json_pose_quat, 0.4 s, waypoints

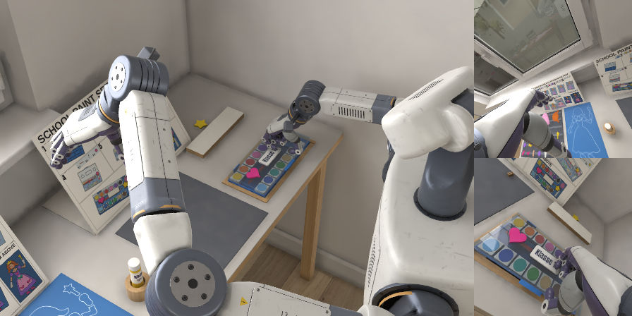R 374 -608 28, -19 7 -98, 93 -32 -20, 25, tips 16 18 107, 17 74 107, 6 43 74, -10 40 66, -22 39 60. L 625 -9 518, 0 0 -100, -100 0 0, 96, tips 15 12 123, 21 -106 124, 4 -106 125, -13 -107 122, -28 -104 102. Base. Camera 204 746 1310, 16 -70 -69, -98 -21 -1
{"right": {"position": [0.374, -0.608, 0.028], "rotation": [0.082, -0.810, -0.577, 0.059], "gripper": 0.025, "thumb": [0.016, 0.018, 0.107], "index": [0.017, 0.074, 0.107], "middle": [0.006, 0.043, 0.074], "ring": [-0.010, 0.040, 0.066], "little": [-0.022, 0.039, 0.060]}, "left": {"position": [0.625, -0.009, 0.518], "rotation": [0.000, 0.708, -0.707, 0.000], "gripper": 0.096, "thumb": [0.015, 0.012, 0.123], "index": [0.021, -0.106, 0.124], "middle": [0.004, -0.106, 0.125], "ring": [-0.013, -0.107, 0.122], "little": [-0.028, -0.104, 0.102]}, "base": [0.000, 0.000, 0.000]}

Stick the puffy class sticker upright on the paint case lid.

{"right": {"position": [0.378, -0.593, 0.032], "rotation": [0.085, -0.810, -0.577, 0.060], "gripper": 0.027, "thumb": [0.016, 0.018, 0.106], "index": [0.016, 0.076, 0.108], "middle": [0.006, 0.043, 0.073], "little": [-0.021, 0.039, 0.060]}, "left": {"position": [0.625, -0.010, 0.518]}}
